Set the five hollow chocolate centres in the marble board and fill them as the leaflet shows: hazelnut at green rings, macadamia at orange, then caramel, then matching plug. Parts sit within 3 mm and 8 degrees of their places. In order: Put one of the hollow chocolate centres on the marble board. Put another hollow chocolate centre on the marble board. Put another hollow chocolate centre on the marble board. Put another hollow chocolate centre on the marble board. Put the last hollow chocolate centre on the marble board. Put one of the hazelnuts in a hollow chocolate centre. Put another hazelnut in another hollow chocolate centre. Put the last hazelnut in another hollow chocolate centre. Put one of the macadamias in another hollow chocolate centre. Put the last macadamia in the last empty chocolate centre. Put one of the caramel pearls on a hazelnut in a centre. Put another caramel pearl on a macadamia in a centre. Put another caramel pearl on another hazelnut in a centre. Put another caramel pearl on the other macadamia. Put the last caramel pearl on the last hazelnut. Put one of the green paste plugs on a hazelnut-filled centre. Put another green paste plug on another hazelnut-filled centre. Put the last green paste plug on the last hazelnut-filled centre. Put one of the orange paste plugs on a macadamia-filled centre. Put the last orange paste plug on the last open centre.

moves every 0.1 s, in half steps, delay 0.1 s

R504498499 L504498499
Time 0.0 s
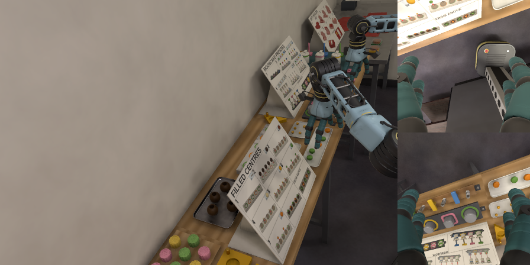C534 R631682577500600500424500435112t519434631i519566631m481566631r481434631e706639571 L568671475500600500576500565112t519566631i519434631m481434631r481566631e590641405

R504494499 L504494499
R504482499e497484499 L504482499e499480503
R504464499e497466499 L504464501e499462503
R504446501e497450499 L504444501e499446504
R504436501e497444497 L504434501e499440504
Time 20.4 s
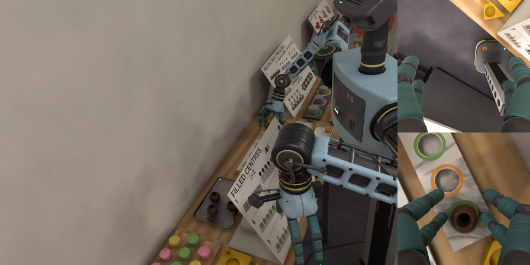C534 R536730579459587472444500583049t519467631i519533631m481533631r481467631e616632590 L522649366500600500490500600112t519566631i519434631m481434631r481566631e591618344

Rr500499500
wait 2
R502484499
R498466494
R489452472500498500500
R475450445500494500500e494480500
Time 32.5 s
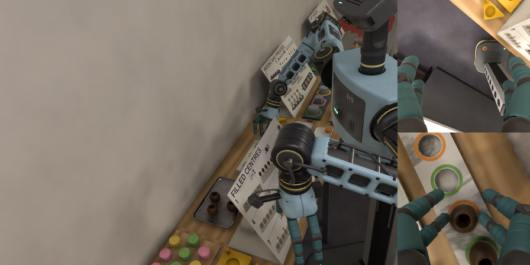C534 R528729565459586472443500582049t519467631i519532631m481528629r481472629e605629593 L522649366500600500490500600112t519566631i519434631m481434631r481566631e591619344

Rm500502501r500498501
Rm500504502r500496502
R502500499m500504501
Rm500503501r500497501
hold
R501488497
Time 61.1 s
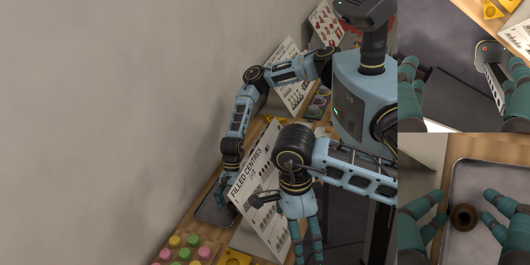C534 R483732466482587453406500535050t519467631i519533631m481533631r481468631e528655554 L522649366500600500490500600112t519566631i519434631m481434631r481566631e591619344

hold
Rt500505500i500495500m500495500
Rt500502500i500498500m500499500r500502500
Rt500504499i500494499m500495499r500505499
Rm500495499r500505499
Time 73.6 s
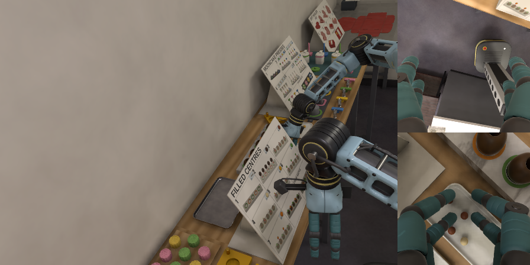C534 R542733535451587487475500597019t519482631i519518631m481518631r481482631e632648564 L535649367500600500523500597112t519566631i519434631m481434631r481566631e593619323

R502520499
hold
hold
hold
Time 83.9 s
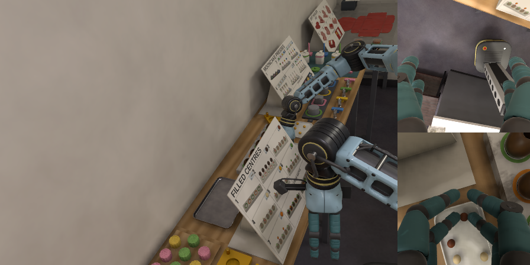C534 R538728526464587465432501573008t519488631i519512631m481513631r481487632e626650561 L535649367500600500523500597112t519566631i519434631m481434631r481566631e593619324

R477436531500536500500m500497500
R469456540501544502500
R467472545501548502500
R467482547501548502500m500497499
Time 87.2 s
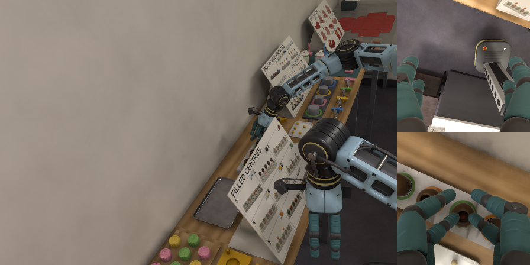C534 R519723553450586505509500600019t519482631i519517631m481515629r481485630e618648558 L535649367500600500523500597112t519566631i519434631m481434631r481566631e593619323

hold
Rm500502501r500498501
Rm500501501
hold
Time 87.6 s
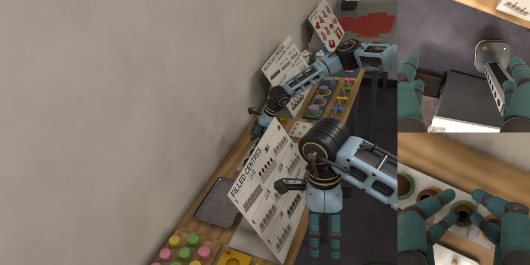C534 R519723553450586505509500600020t519482631i519518631m481518631r481482631e618648558 L535649367500600500523500597112t519566631i519434631m481434631r481566631e593619323

hold
R515486501500502500500
R530476502500506500500
R556474504500518500500
R576480506500530500500
R586488505500540500500
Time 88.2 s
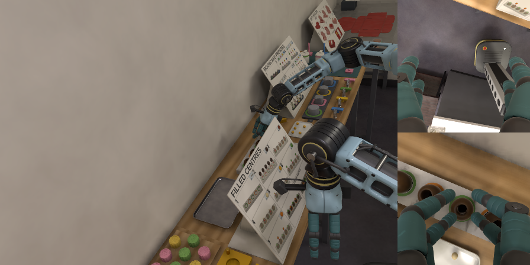C534 R525720554450586508515499599020t519482631i519518631m481518631r481482631e625645562 L535649367500600500523500597112t519566631i519434631m481434631r481566631e593619323

R585494501500546500500
R577500491498548501500
R569500479499548498500
R560500465499548498500
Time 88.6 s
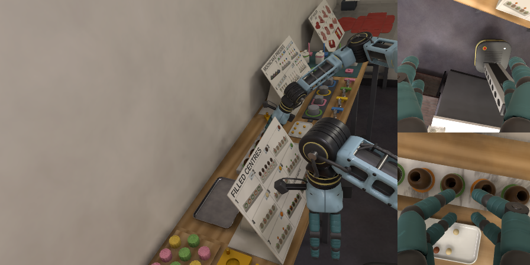C534 R538719554453586520539500592020t519482631i519518631m481518631r481482631e633645564 L535649367500600500523500597112t519566631i519434631m481434631r481566631e593619324

R550500454499548498500
R540502444500548500500
R533502436500548500500
R529510429500548500500
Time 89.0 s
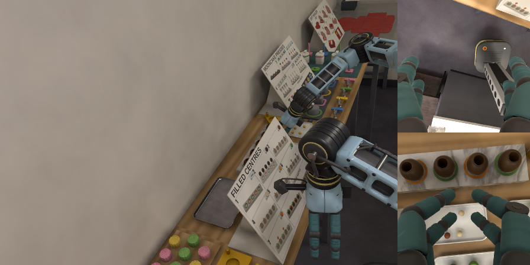C534 R546719546461586531563500578020t519482631i519518631m481518631r481482631e630646563 L535649367500600500523500597112t519566631i519434631m481434631r481566631e593619324

R528522425500546500500
R522538440500538500500
R514546461500526500500e456526475
R509538482e473516484
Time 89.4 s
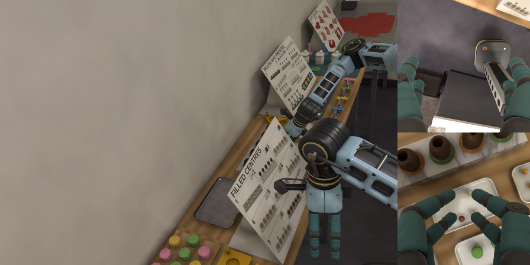C534 R550723536469586540580500561020t519482631i519518631m481518631r481482631e622651559 L535649367500600500523500597112t519566631i519434631m481434631r481566631e593619324

R504522494500506500500e484506491
hold
hold
hold
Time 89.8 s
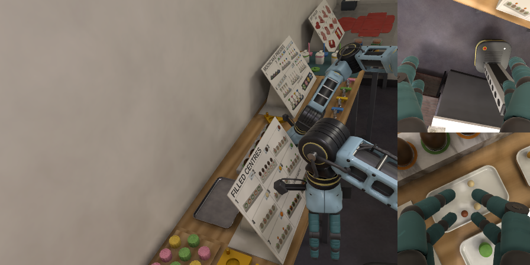C534 R550727534471586541582500557020t519482631i519518631m481518631r481482631e620652558 L535649367500600500523500597112t519566631i519434631m481434631r481566631e593619323

R503512501499500498500
R501526502
R501536504499502498500
R503536501
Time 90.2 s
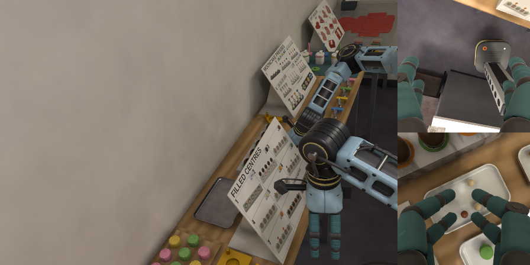C534 R550730534472587541582499557020t519482631i519518631m481518631r481482631e620653558 L535649367500600500523500597112t519566631i519434631m481434631r481566631e593619323

R503532501
R504526499
hold
R502506499
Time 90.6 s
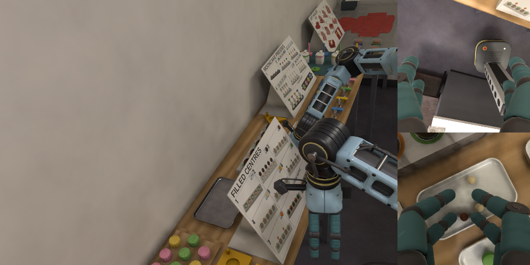C534 R550735534472587541583499556020t519482631i519518631m481518631r481482631e619655557 L535649367500600500523500597112t519566631i519434631m481434631r481566631e593619323

hold
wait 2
Rt500505500i500496500m500495500r500504500
hold
Rt500505500i500496500m500495500r500504500
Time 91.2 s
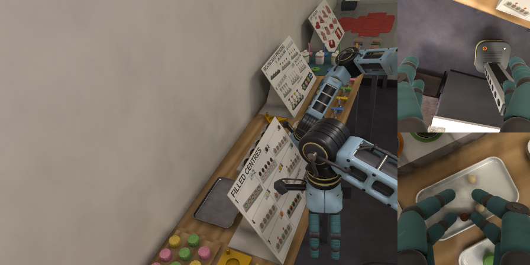C534 R550735534472587541583500556016t519484631i519517631m481516631r481483631e619655557 L535649367500600500523500597112t519566631i519434631m481434631r481566631e593619323

Rt500501500i500498500r500502500
Rt500503498i500495498m500495498r500505498
Rt500502499i500498499m500497499r500502499
Rt500503499i500496499m500495498r500504499
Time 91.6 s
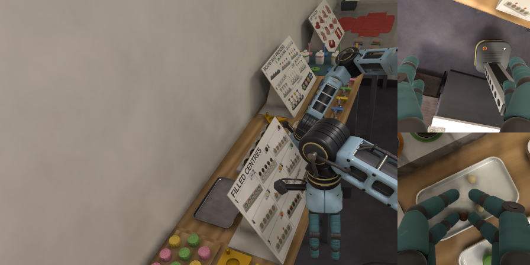C534 R550735534472587541583500556008t519488630i519512630m481512631r481486631e619655557 L535649367500600500523500597112t519566631i519434631m481434631r481566631e593619323

Rr500504499
hold
hold
R503478501
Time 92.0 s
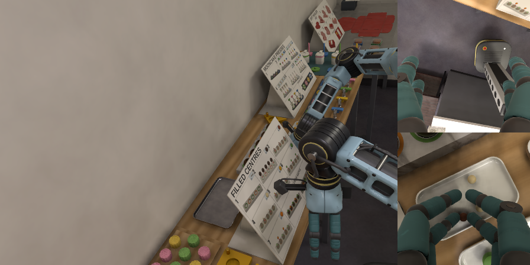C534 R550735534472587541583500556003t519490630i519510630m481512631r481487631e619655557 L535649367500600500523500597112t519566631i519434631m481434631r481566631e593619323

R501456502
R497428511
R495414529
R486422559
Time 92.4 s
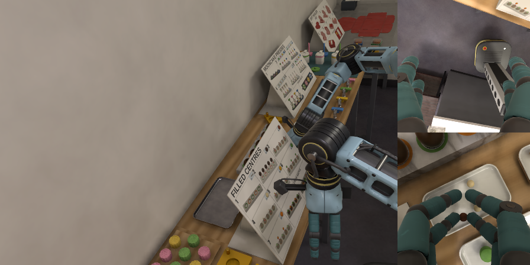C534 R550726536472587541583500556003t519490630i519509630m481512631r481487631e621651559 L535649367500600500523500597112t519566631i519434631m481434631r481566631e593619323

R478440592
R469464616500500500500
R467482627
R466490632
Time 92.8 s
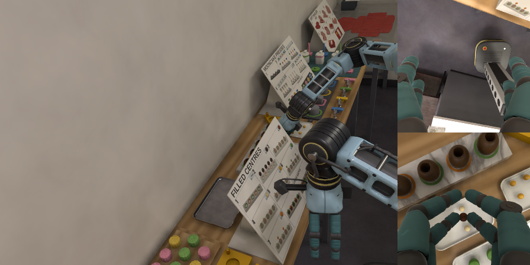C534 R545718553473587541583499556003t519490630i519509630m481512631r481487631e626647562 L535649367500600500523500597112t519566631i519434631m481434631r481566631e593619323

R466496632
R469498627e498490501
R471498620
R475498601501498504500
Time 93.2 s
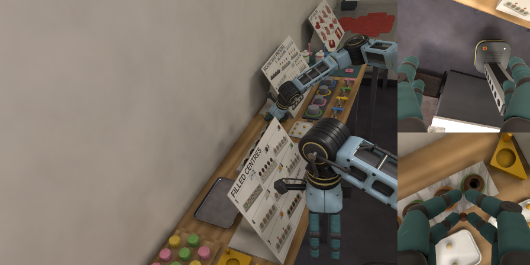C534 R540718574473587541583499556003t519490630i519509630m481512631r481487631e627646562 L535649367500600500523500597112t519566631i519434631m481434631r481566631e593619323

R479496581
R487498551
R496498525
hold
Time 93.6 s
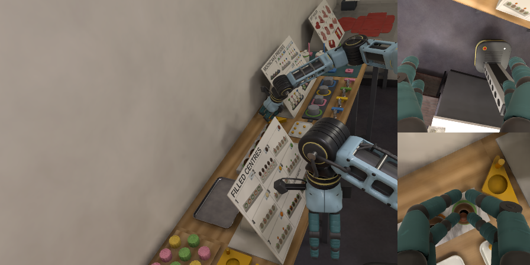C534 R537718584471587540582500557003t519490630i519509630m481512631r481487631e626646562 L535649367500600500523500597112t519566631i519434631m481434631r481566631e593619323

hold
hold
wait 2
R503512497
R504524494499502498500
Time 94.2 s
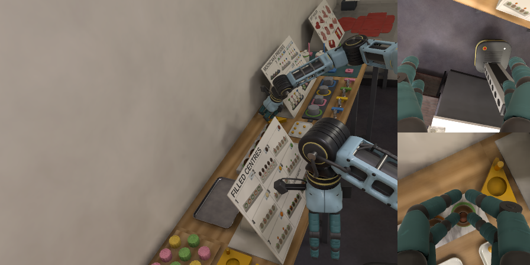C534 R537718584471587541582501557003t519490630i519509630m481512631r481487631e626646562 L535649367500600500523500597112t519566631i519434631m481434631r481566631e593619323

R504530494
R505526496
R504516499
hold
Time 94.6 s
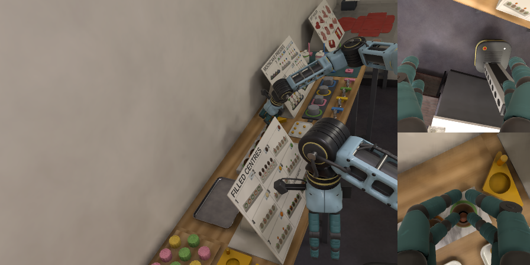C534 R537723584472587541583500556003t519490630i519509630m481512631r481487631e625648561 L535649367500600500523500597112t519566631i519434631m481434631r481566631e593619323

hold
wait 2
Rt500498500i500502500m500499499r500502499
Rt500494501i500506501m500503500r500498500
Rt500492501i500508501m500506500r500496500
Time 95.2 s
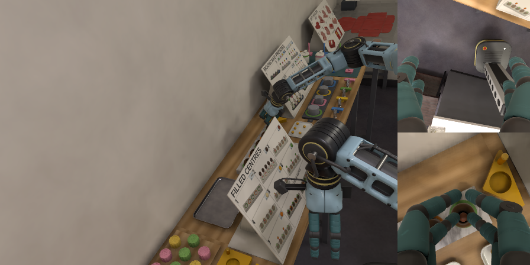C534 R537723584472587541583500556007t519488630i519511630m481513631r481486631e624648561 L535649367500600500523500597112t519566631i519434631m481434631r481566631e593619323

Ri500507501r500495500
hold
Rr500498500
hold
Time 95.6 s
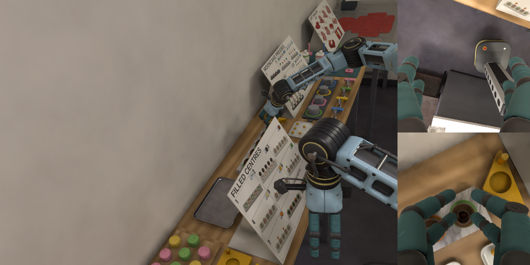C534 R537723584472587541583500556019t519482631i519518631m481518631r481482631e624648561 L535649367500600500523500597112t519566631i519434631m481434631r481566631e593619323

hold
hold
R506486485501496502500
R509476470501492502500
R514474442500480500500
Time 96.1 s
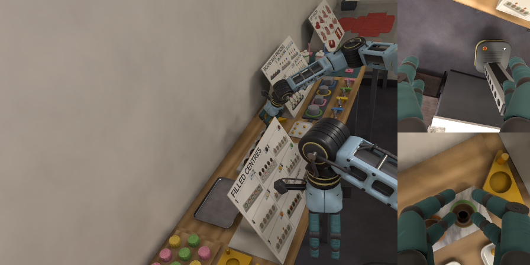C534 R537722583471587541582500557020t519482631i519518631m481518631r481482631e626647562 L535649367500600500523500597112t519566631i519434631m481434631r481566631e593619323

R518480420500468500500
R520488409500458500500
R519494407500454500500
R520498409500452500500
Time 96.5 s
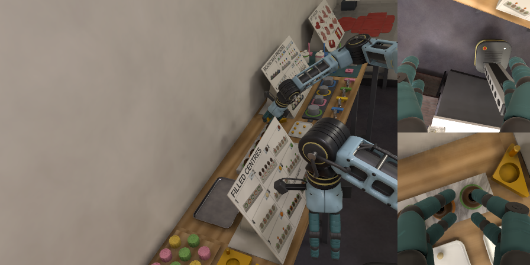C534 R540719570464586535571500571020t519482631i519518631m481518631r481482631e631646564 L535649367500600500523500597112t519566631i519434631m481434631r481566631e593619323

R520504409500452500500
R519512407500452500500
R520522409500454500500
R518536427498462501500
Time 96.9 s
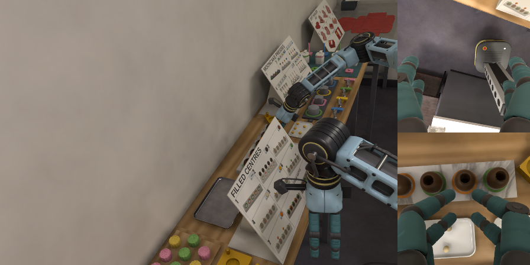C534 R542720555456586525549499587020t519482631i519518631m481518631r481482631e635646565 L535649367500600500523500597112t519566631i519434631m481434631r481566631e593619324

R513546451498472501500
R508538474
hold
hold
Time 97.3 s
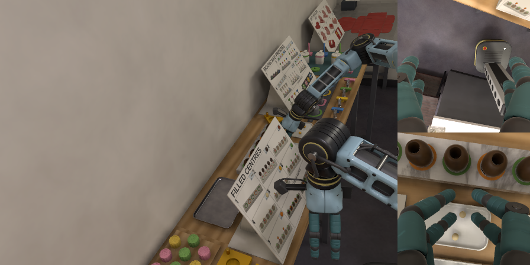C534 R544726547453586518535500593020t519482631i519518631m481518631r481482631e634648564 L535649367500600500523500597112t519566631i519434631m481434631r481566631e593619324

R502500499500498500500
hold
hold
hold
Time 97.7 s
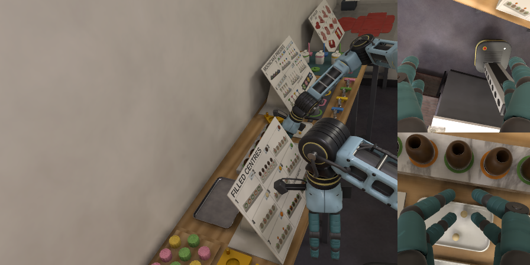C534 R544727546453586517534500594020t519482631i519518631m481518631r481482631e635648564 L535649367500600500523500597112t519566631i519434631m481434631r481566631e593619323

R502514499499492498500
R502528499499484498500
R502538499499484498500e491504497
R503536501
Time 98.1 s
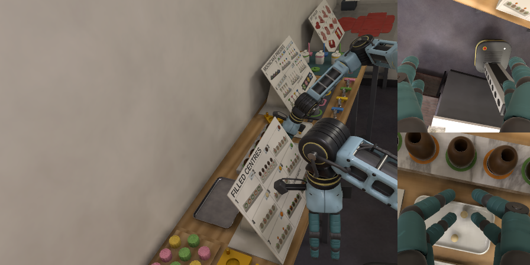C534 R544730546453587514529500596020t519482631i519518631m481518631r481482631e634649564 L535649367500600500523500597112t519566631i519434631m481434631r481566631e593619324

R503530501
R503524501
R502516499
hold
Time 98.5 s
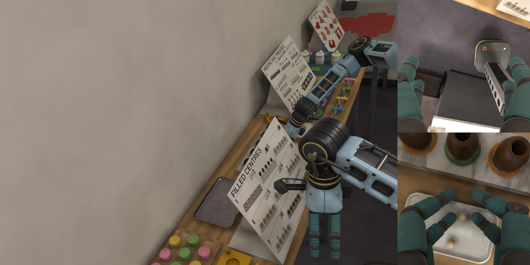C534 R544735546452587513527500596020t519482631i519518631m481518631r481482631e632650563 L535649367500600500523500597112t519566631i519434631m481434631r481566631e593619323

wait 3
Rt500504500i500496500m500496500r500504500
hold
Rt500504500i500496500
Rt500503500i500496500m500496500r500504500
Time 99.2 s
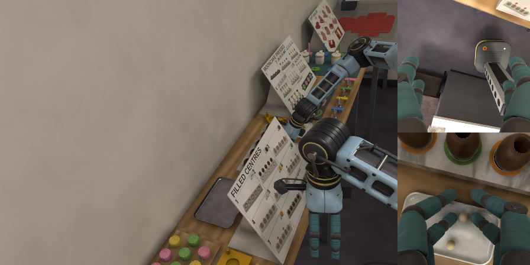C534 R544735546452587513527500596014t519485631i519515631m481515631r481485631e632650563 L535649367500600500523500597112t519566631i519434631m481434631r481566631e593619323

Rt500502499i500496499m500496499r500504499
Rt500503499i500496499m500496499r500504499
Ri500496499m500496499r500504499
hold
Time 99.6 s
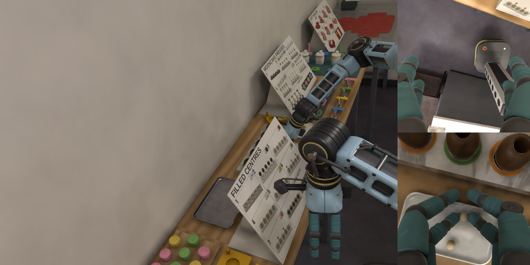C534 R544735547452587513527500596005t519489630i519510630m481513630r481487631e632650563 L535649367500600500523500597112t519566631i519434631m481434631r481566631e593619323

hold
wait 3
R502482499
R502462499
R497436499500496500500
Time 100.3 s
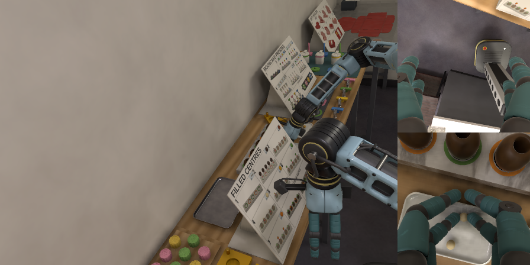C534 R544734547452587514527500596003t519489630i519509630m481513631r481487631e633649564 L535649367500600500523500597112t519566631i519434631m481434631r481566631e593619323

R485420494500494500500
R456422489500488500500
R426436481500480500500
R401456474499474503500
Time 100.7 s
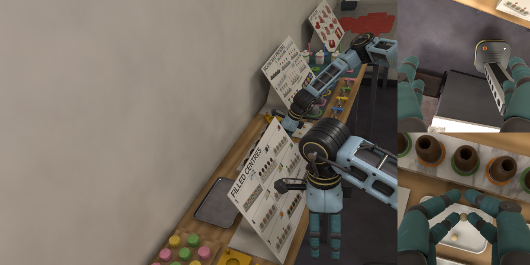C534 R540722545452587512523500597003t519489630i519509630m481513631r481487631e632646564 L536649367500600500523500597112t519566631i519434631m481434631r481566631e593619323

R389474472499472503500e413500468
R389484472499472503500e406502460
R396492474501476502500
R415494478501482502500
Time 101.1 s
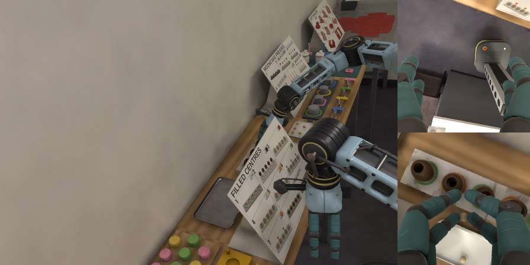C534 R522718541451587503507501600003t519489630i519509630m481513631r481487631e617646558 L535649367500600500523500597112t519566631i519434631m481434631r481566631e593619323

R433498482
R459498491501494502500
hold
hold
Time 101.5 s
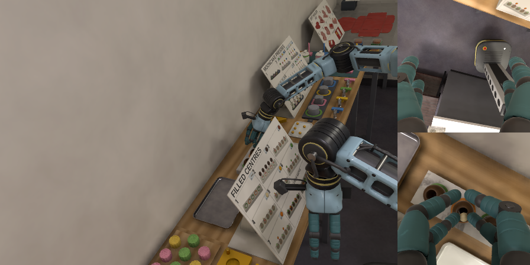C534 R511718538450587500501500600003t519489630i519509630m481513631r481487631e610647553 L535649367500600500523500597112t519566631i519434631m481434631r481566631e593619323

hold
hold
hold
R506512500
R508524499
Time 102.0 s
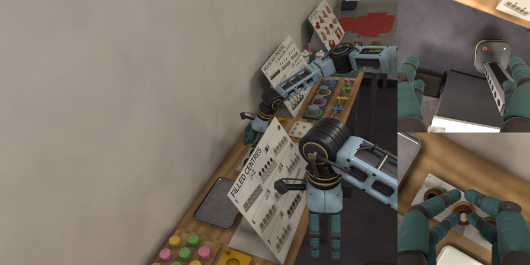C534 R510718538450587500500500600003t519489630i519509630m481513631r481487631e610647553 L535649367500600500523500597112t519566631i519434631m481434631r481566631e593619323

R508530499
R506526500
R504516501
hold
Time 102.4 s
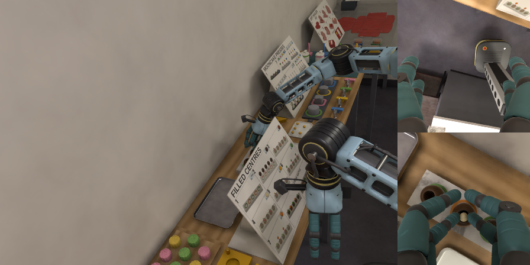C534 R511722538450587500500500600003t519489630i519509630m481513631r481487631e610649553 L535649367500600500523500597112t519566631i519434631m481434631r481566631e593619323

hold
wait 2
Rt500498500i500503500m500499499r500501499
Rt500495501i500506501m500503500r500498500
Rt500493501i500509501m500505500r500495500
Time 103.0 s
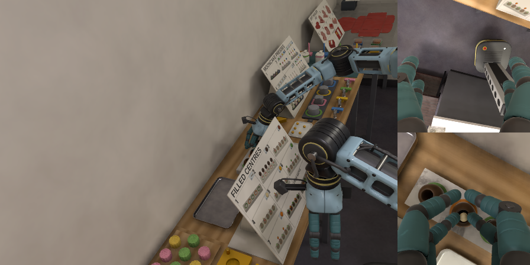C534 R511723538450587500500500600005t519488630i519510630m481513631r481487631e610649553 L535649367500600500523500597112t519566631i519434631m481434631r481566631e593619323

Ri500507501m500505500
hold
hold
hold
